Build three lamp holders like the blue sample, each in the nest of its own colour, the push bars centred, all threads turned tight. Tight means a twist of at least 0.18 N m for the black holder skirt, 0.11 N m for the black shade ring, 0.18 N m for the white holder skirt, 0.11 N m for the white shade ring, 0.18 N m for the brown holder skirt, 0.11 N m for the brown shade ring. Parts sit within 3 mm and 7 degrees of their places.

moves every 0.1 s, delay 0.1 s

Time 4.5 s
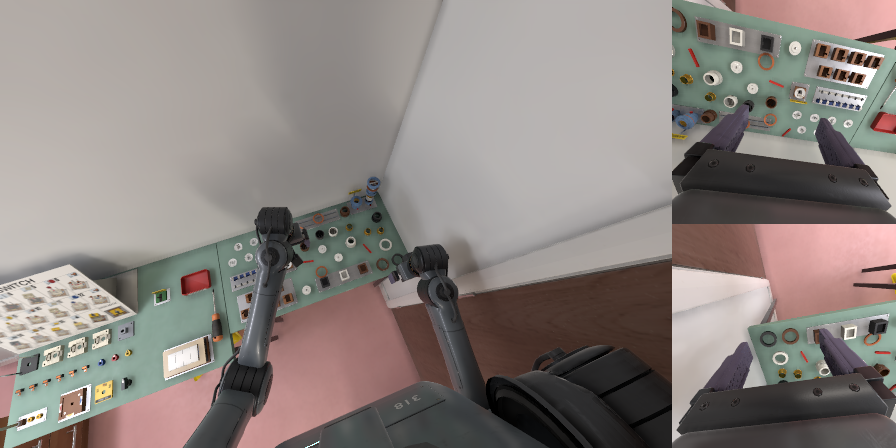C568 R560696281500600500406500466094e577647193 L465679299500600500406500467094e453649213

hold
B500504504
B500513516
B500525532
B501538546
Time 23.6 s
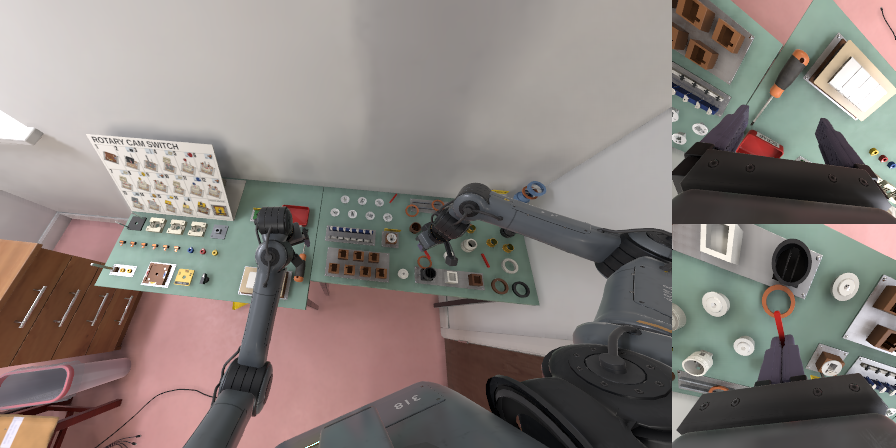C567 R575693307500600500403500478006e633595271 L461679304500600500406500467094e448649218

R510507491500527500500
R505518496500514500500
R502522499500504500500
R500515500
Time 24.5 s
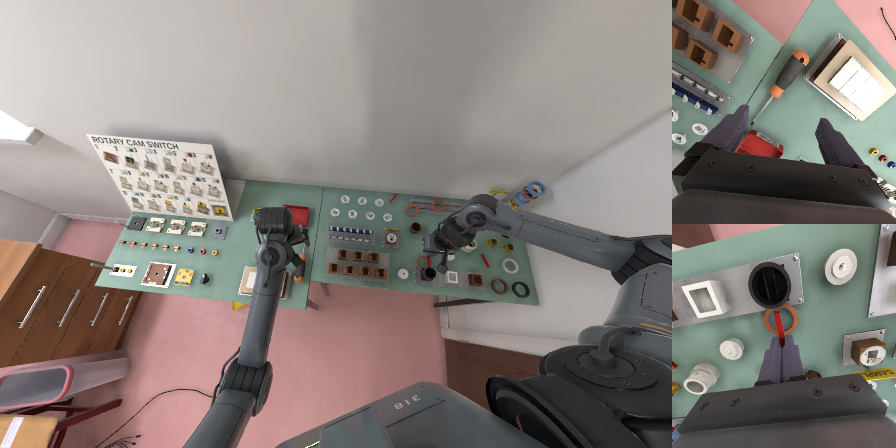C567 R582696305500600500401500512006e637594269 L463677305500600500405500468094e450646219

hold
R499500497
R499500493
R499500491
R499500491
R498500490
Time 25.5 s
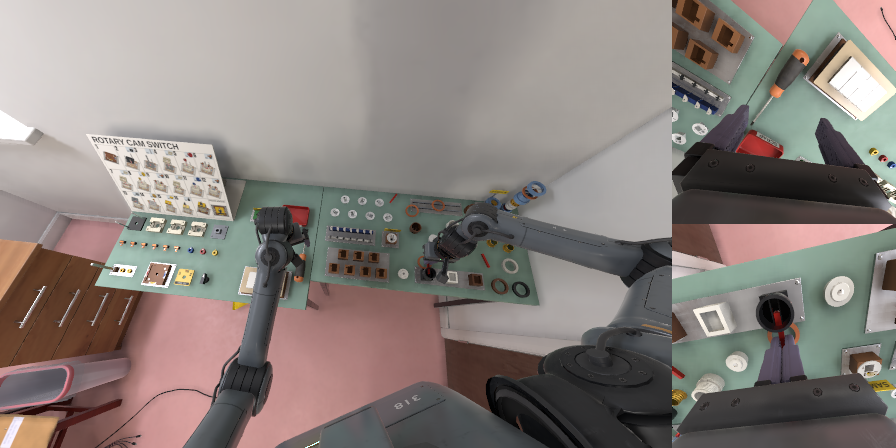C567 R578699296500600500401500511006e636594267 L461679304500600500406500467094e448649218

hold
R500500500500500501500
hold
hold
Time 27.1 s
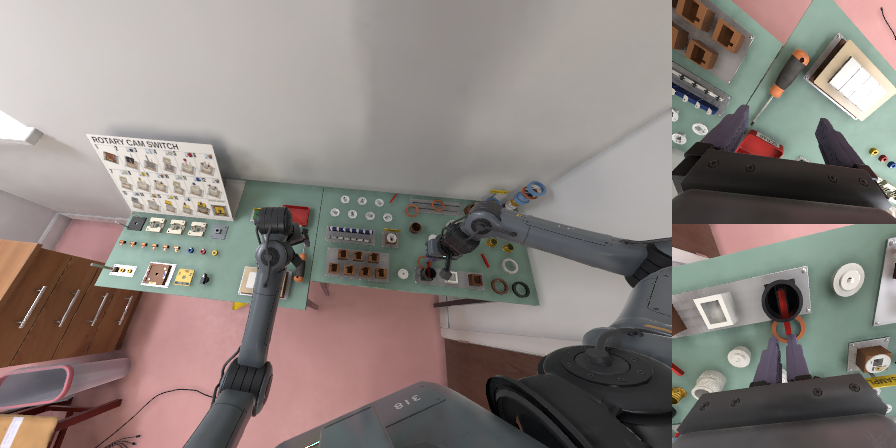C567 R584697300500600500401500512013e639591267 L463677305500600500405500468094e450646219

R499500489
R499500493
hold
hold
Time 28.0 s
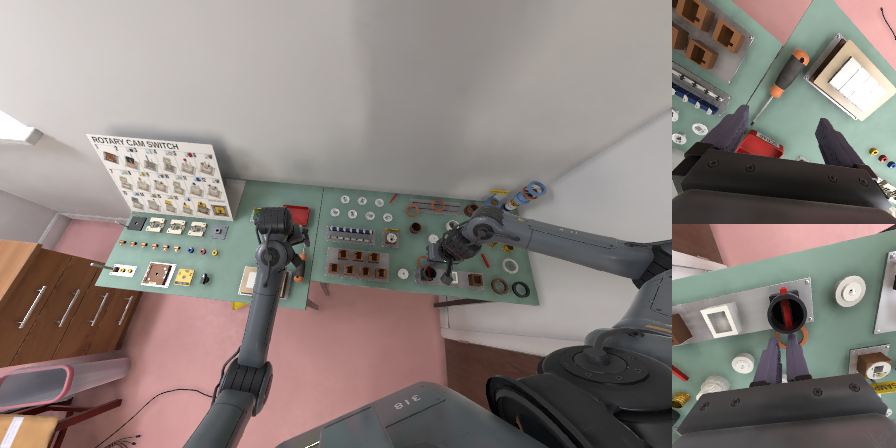C567 R583697298499600500401499512013e639590266 L463677305500600500405500468094e450646219

hold
hold
R501490500500500500536
R504482501500497500500
R512483504500489499500
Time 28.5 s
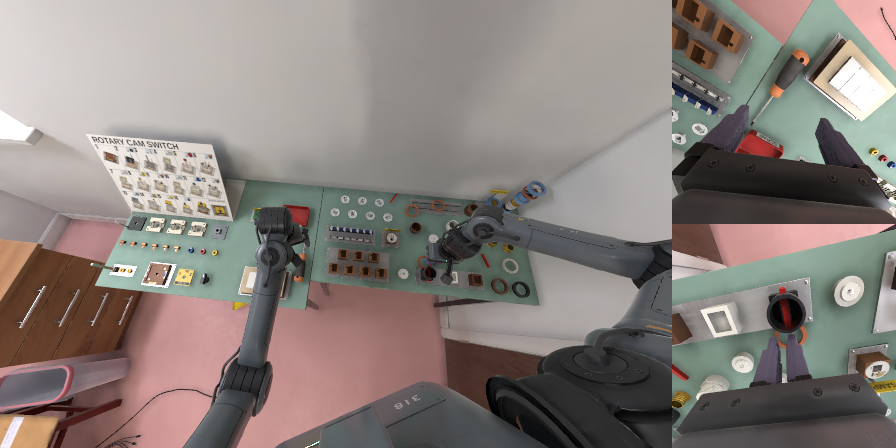C567 R581697297499600500401499510013e638590266 L461679303500600500406500467094e448649218

R520488506500479500500
R529494509500470500500
R535500511500464500500
R532506510500466500500
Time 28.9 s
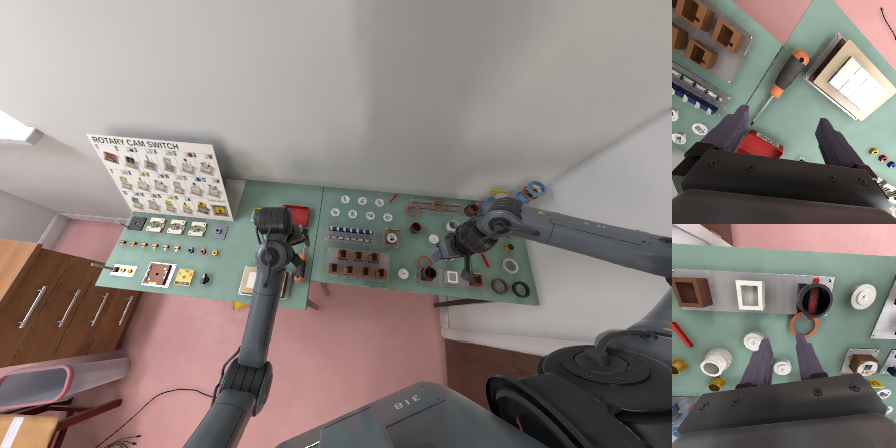C567 R591693300500600500403500474048e641581264 L461679304500600500406500467094e448649218

R526510508500473500500
R515515505500484500500
R507518502500493500500
R501512500
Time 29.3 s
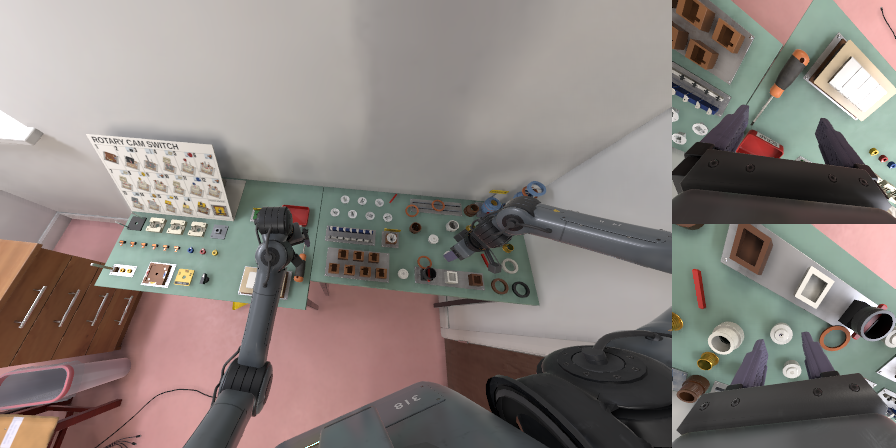C567 R603696304500600500417500444049e643579264 L463677305500600500405500468094e450646219

hold
R501500501
hold
R500500500500499500500
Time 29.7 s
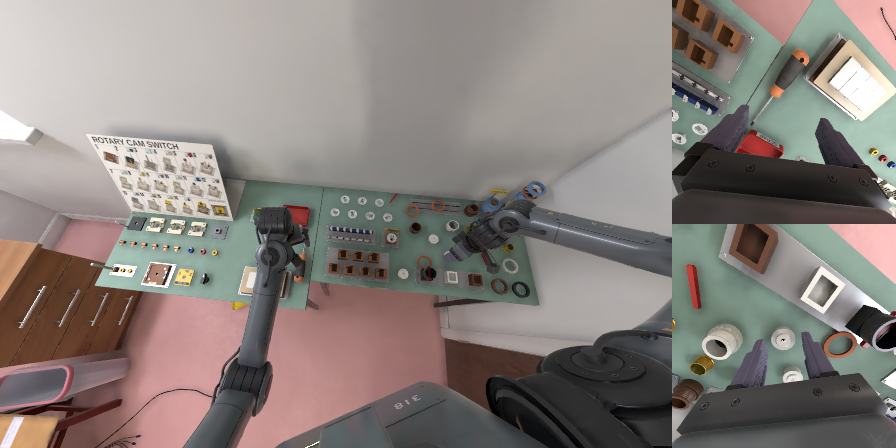C567 R601700303500600500418500443049e641582263 L461679304500600500406500467094e448649218

hold
hold
R500504500
R500509500
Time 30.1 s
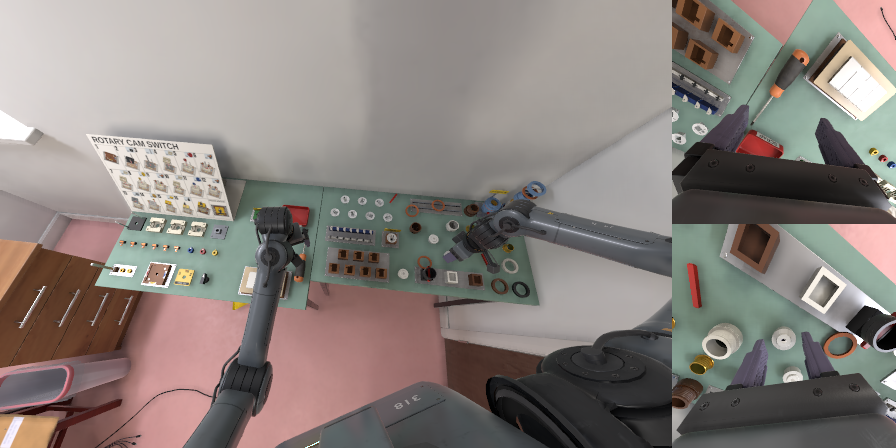C567 R601700303500600500418500442049e641583263 L461679304500600500406500467094e448649218

R499511500
R499509500
R500505501501501499500
hold
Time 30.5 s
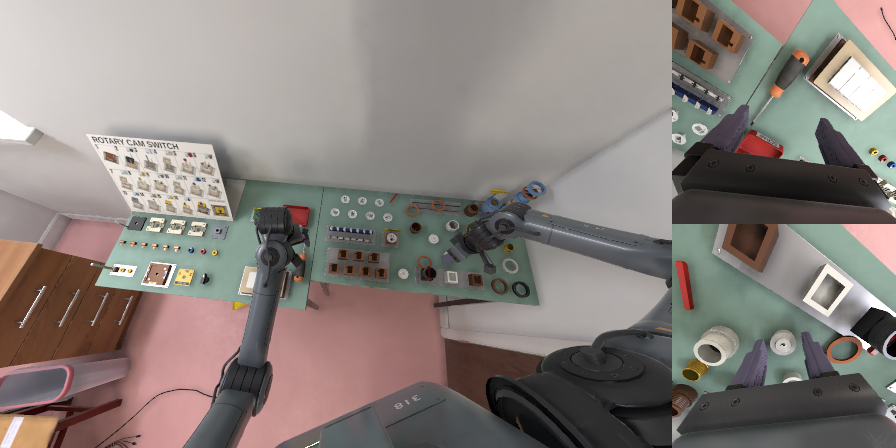C567 R601705303500600500418500442049e640586264 L461679304500600500406500467094e448649218

R500500500500500500500
hold
R500500500500500500480
R500500500
hold
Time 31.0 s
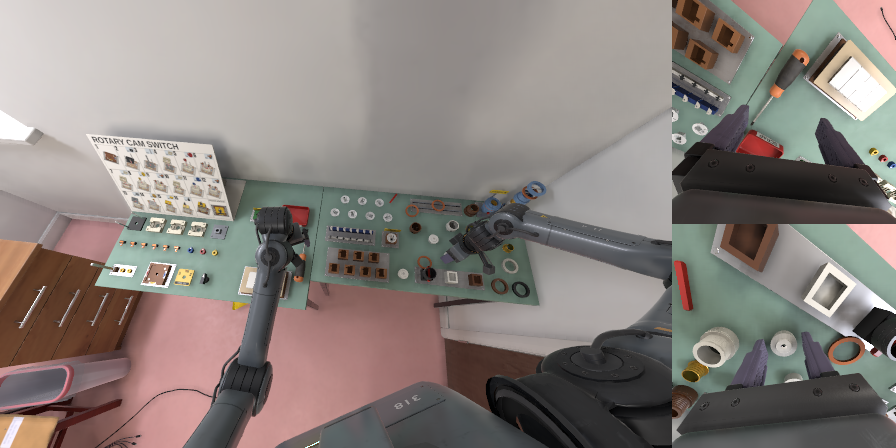C567 R604702304500600500418500443049e642583264 L463677305500600500405500468094e450646219

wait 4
R500500500500500500492
hold
hold
R500489500
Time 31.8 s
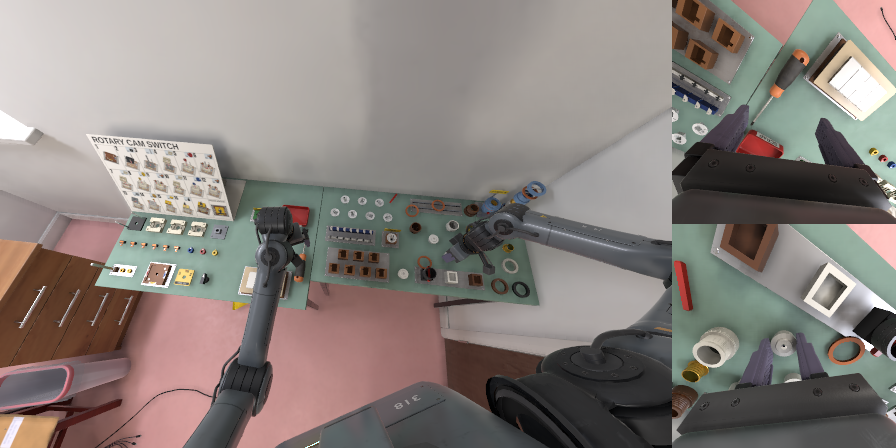C567 R601705303500600500418500443034e640586264 L461679304500600500406500467094e448649218

R500477500
R500467500
R497465498500498500500
R489473492500493500500
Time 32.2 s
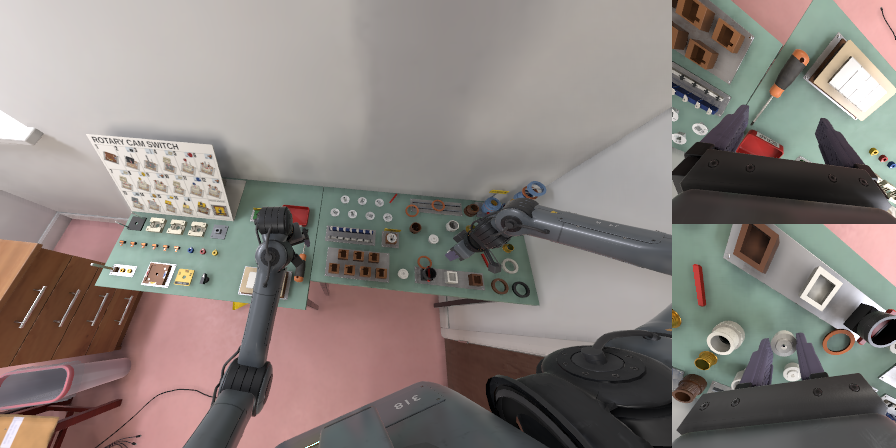C567 R601694303500600501418501442034e642576262 L461679304500600500406500467094e448649218

R480483485499488500500
R470492478499482500500
R463496473500477500500
R462498473500476500500
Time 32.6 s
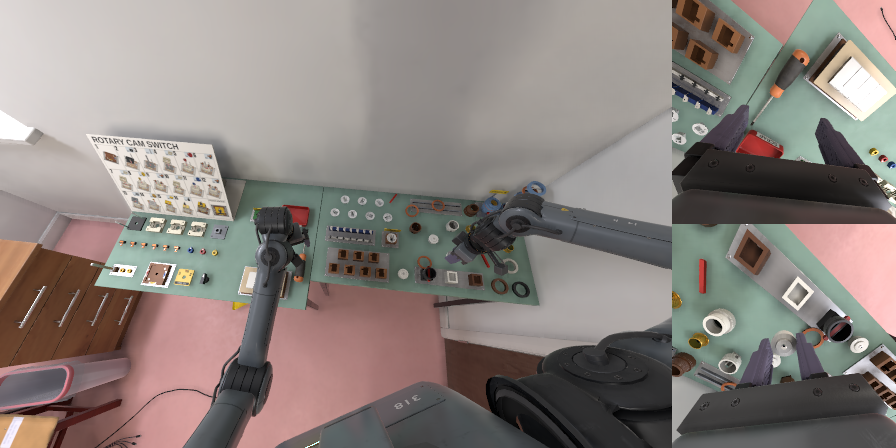C567 R593684297500600500433501426034e644574263 L463677305500600500405500468094e450646219

R466500476500479500500
R476504483500485500500
R486508489499491500500
R494506495
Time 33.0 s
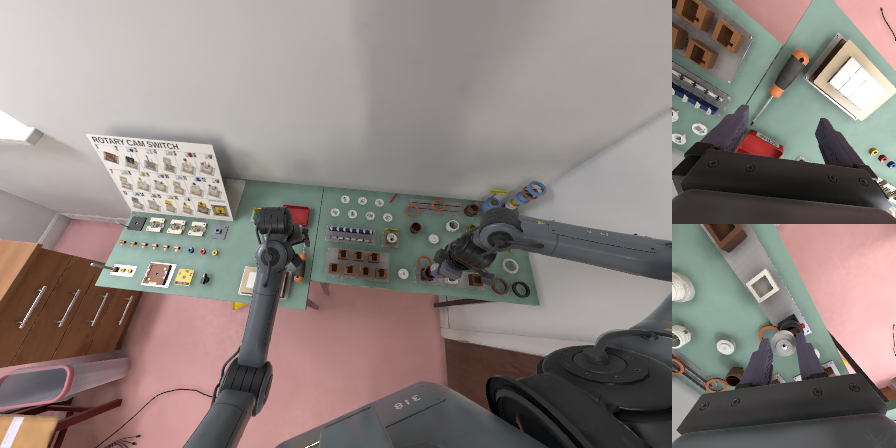C567 R578688287500600501456501410034e639586265 L461679303500600500406500467094e448649218

hold
hold
hold
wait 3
R500503500e500498502
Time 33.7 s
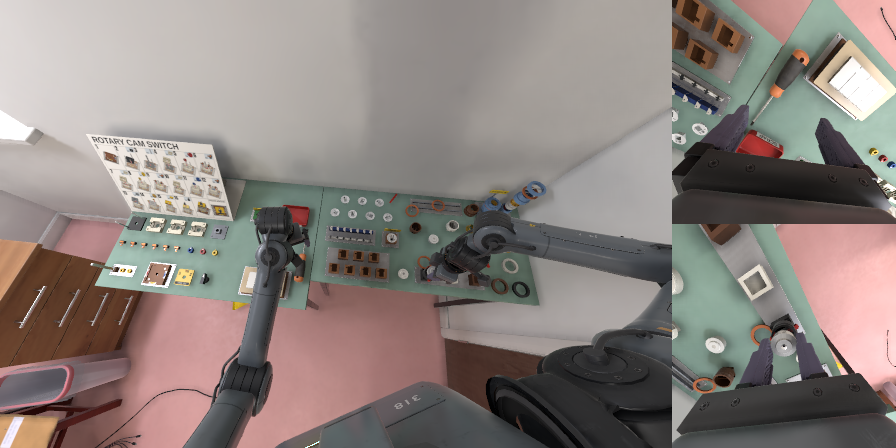C567 R577689286500600500457500409034e639587265 L461679304500600500406500467094e448649218

R500506500500499501500
R500507500
R500507499500500500500
R500504500
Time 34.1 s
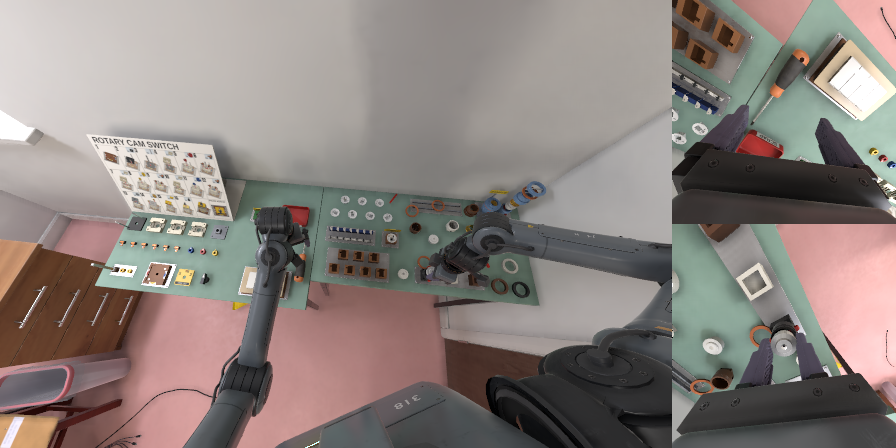C567 R579689287500600500458500409034e641584266 L463677305500600500405500468094e450646219

hold
hold
hold
R500504500
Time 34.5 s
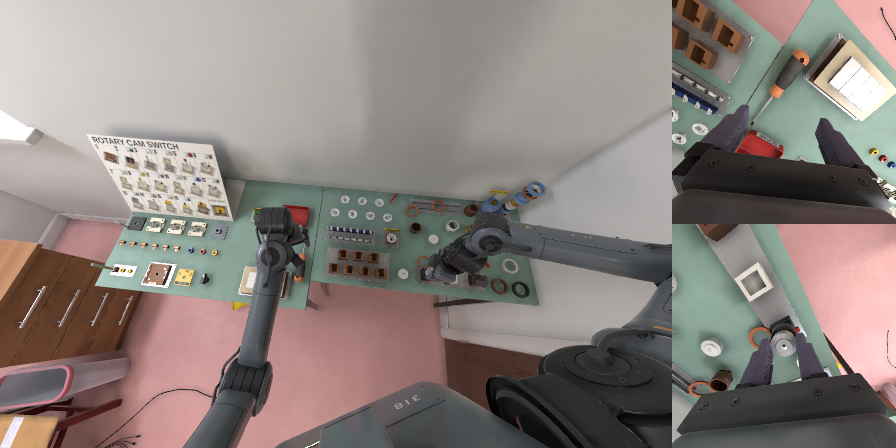C567 R579689287500600500457500409034e641585266 L463677305500600500405500468094e450646219

R500508500500500500511
R500506500
hold
hold
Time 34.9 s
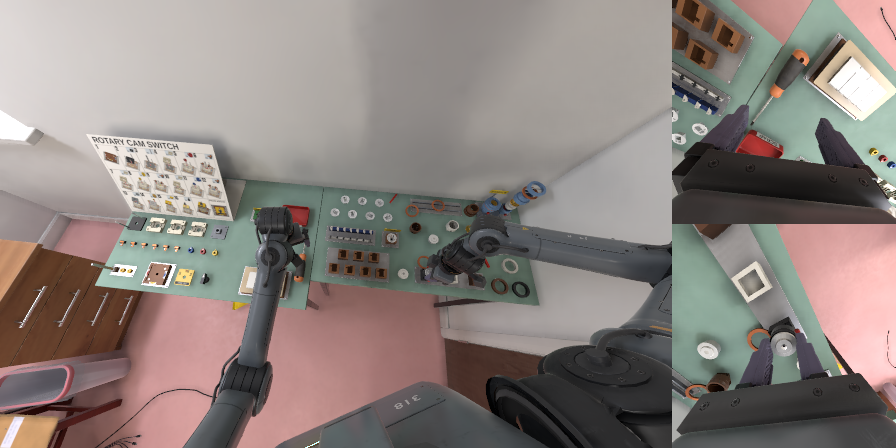C567 R577694286500600500458500409041e638589265 L461680304500600500406500467094e448649218

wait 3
R500500500
hold
hold
R501489501500499500495
R504480503500495500500
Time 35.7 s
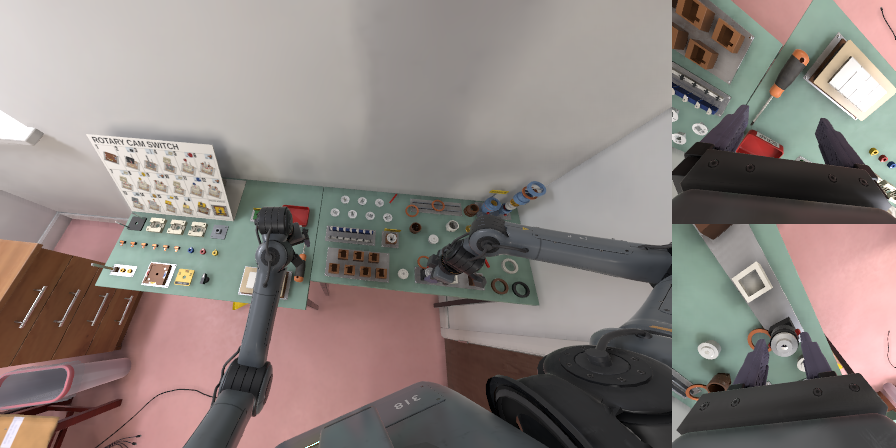C567 R577693286500600500459500409045e639587265 L461680303500600500406500467094e448649218

R513483511500485500500
R522492519500474500500
R531500528500463500500
R537506534500455500500
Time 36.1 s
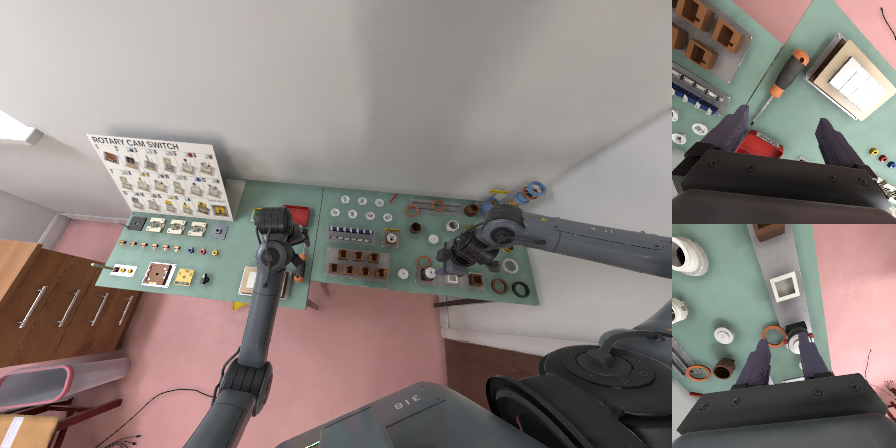C567 R586688294500600500495500400040e641579264 L461680303500600500406500467094e448649218

R541508536500451500500
R541508536501450500500
R541507537501449500500
R541507536500449500500
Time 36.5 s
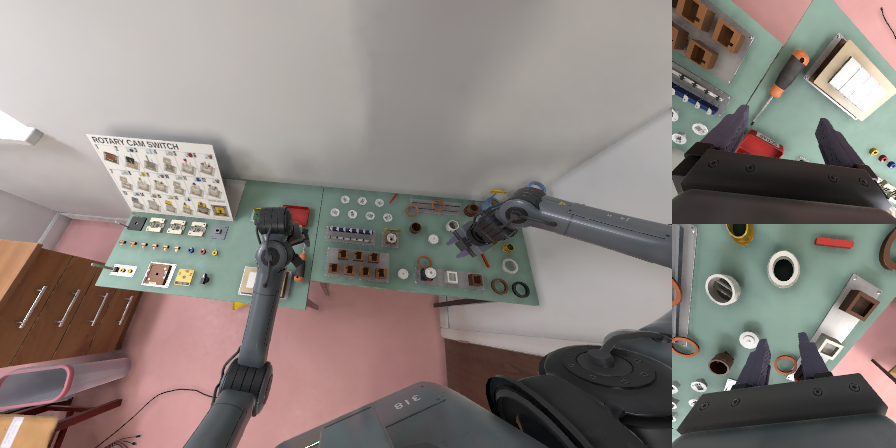C567 R607689311500600500564500423040e644575264 L463677305500600500405500468094e450646219

R541508535500451500500
R539508534501452499500
R535507531501456499500
R531508527501462500500
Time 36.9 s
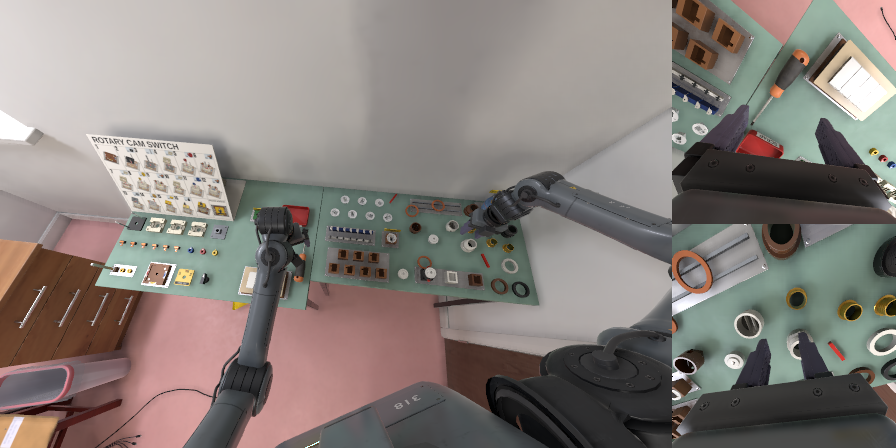C567 R621695325500600500599500484040e639584267 L461680304500600500406500467094e448649218

R522512520501473500500
R513516511500484499500
R505513504500492499500
hold
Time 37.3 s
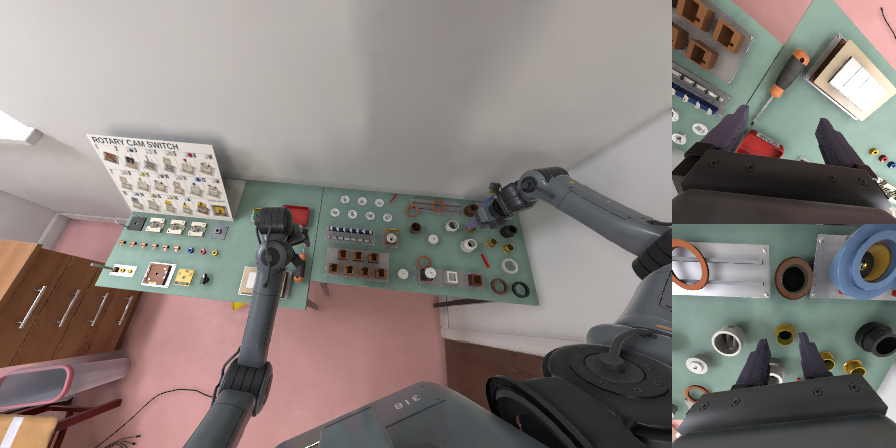C567 R631698331500600500599500512040e638588270 L463677305500600500405500468094e450646219

hold
hold
hold
R500506500
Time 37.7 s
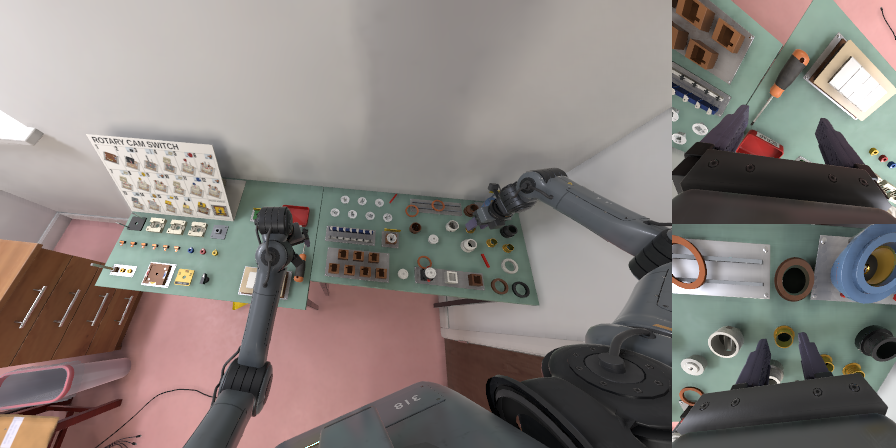C567 R631698331500600500599500513040e638588270 L463677305500600500405500468094e450646219

R501512500
R501515500
R500514500
R500509500
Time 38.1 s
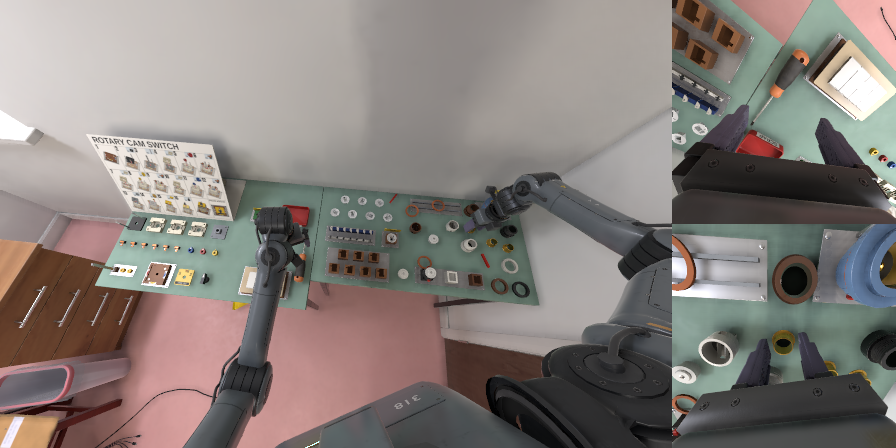C567 R628707331500600500599500513040e634594271 L461680304500600500406500467094e448649218

hold
hold
R500500500500500500481
hold
hold
